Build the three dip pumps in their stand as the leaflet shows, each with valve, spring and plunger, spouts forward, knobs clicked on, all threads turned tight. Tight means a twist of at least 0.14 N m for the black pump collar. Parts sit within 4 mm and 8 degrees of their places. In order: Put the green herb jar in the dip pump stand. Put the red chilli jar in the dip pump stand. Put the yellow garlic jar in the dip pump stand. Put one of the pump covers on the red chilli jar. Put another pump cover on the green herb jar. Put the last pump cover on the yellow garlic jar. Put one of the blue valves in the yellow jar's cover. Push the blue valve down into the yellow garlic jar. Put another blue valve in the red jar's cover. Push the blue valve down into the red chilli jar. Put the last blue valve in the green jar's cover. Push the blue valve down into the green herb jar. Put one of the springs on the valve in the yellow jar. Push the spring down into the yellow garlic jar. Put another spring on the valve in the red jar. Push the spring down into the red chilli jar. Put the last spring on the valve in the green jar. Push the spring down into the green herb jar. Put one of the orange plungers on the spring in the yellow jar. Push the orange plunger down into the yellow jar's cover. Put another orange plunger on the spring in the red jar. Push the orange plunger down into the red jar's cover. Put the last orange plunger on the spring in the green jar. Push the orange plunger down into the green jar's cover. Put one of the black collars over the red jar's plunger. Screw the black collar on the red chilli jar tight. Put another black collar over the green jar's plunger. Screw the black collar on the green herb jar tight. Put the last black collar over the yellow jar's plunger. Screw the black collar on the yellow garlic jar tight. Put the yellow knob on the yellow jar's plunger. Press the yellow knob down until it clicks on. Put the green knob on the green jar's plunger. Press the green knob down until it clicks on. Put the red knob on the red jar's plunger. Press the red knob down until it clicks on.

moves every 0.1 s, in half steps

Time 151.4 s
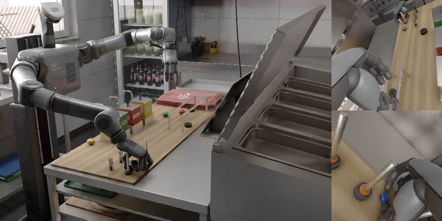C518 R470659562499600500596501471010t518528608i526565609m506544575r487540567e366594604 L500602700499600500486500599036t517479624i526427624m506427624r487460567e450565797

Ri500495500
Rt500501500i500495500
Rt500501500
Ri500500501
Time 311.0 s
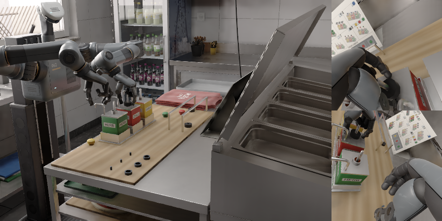C518 R429604608497600499588503547036t517521624i526573625m506573625r487540566e322560602 L452622668500600498402500519027t517484624i526424625m506457575r487460566e458576762

hold
L501502502503500501500
L500502500
hold
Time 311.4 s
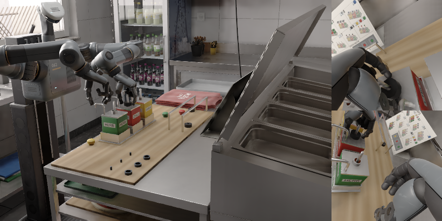C518 R429604608497600499588503547036t517521624i526573625m506573625r487540566e322560602 L452622669499600499402500519027t517484624i526424625m506457575r487460566e458576761

Lt500496500i500504500
Lt500495500i500505500
L501500502500502500500t500495500i500505500
L500500500t500495500i500505500
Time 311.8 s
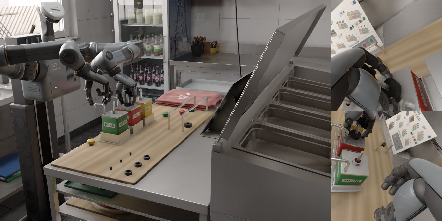C518 R429604608497600499588503547036t517521624i526573625m506573625r487540566e322560602 L453622669500600499402500520021t517479624i526428625m506457575r487460566e458576761

Lt500496500i500500499
L498500501500502500500t500498499i500504499
L498500501500506500500t501494498i500508498m500500498r500499498
L500500500500518500500t501490498i499513498m500500497r500500497
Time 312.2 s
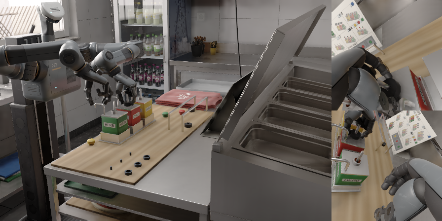C518 R429604608497600499588503547036t517521624i526573625m506573625r487540566e322560602 L452622669500600500403500523019t517478623i526429625m506456574r487460565e458576762

L503500501498538501500i499513497e501494538
L502500499498570501500m500500497r500500497
L502500499498596501500t501489498m500500497r500500497
L502500499498608501500m500500497
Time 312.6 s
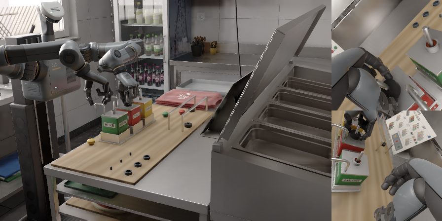C518 R429604608497600499588503547036t517521624i526573625m506573625r487540566e322560602 L453622668499600500431500572018t516478623i526431624m506456570r487460562e458576774

L502500499498610501500i499510498m500500497r500500497e491498565
L502500499498604501500e491482537
L502500496498596501500t502489498m500500497r500499497
L502500496498592501500
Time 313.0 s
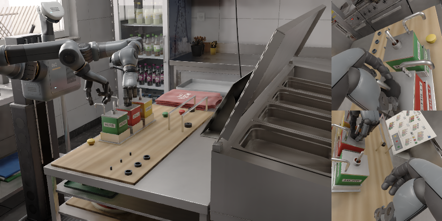C518 R429604609497600499588503547036t517521624i526573625m506573625r487540566e322560602 L453622668500600500499500600018t517478623i526431625m506456567r487459558e456574783

L501500497498592501500m500500497r500499498
L498500497499594503500
L498500497499602503500
L495500496499594503500m500499499r500499499
